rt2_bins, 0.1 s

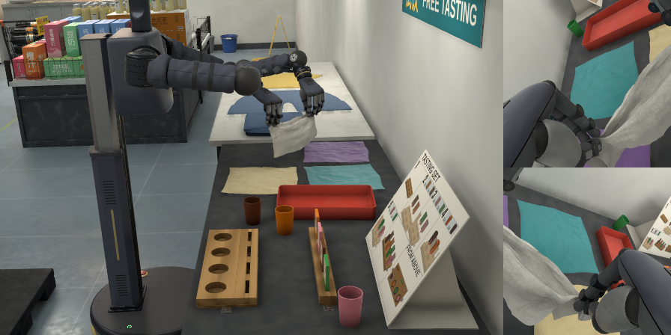R 496 -24 182, 5 -7 -100, 76 -64 8, 0, tips 11 50 119, 20 40 122, 4 56 124, -12 44 120, -28 49 109. L 642 79 181, 4 -7 -100, -34 94 -8, 0, tips 16 -34 124, 21 -48 125, 4 -47 125, -13 -47 122, -28 -49 109. Base. Camera 344 -2119 785, 3 94 -35, 100 -5 -4

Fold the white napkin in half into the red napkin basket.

0 128 128 128 128 128 128 255 128 128 128 128 128 128 128 128 128 128 128 128 128 128 128 128 128 128 128 128 128 255 128 128 128 128 128 128 128 128 128 128 128 128 128 128 128 128 128 128
